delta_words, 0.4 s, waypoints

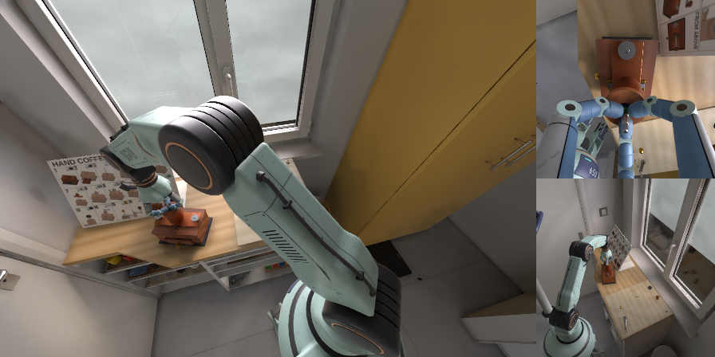R -348 547 330, 1 100 -1, 53 1 85, 10, tips 0 -12 132, 11 7 132, -12 7 132. Base. Camera 733, 0 76 65, 100 0 0

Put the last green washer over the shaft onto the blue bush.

R tipaway 0 close 1t500499500i501501500m499501500 B500500500
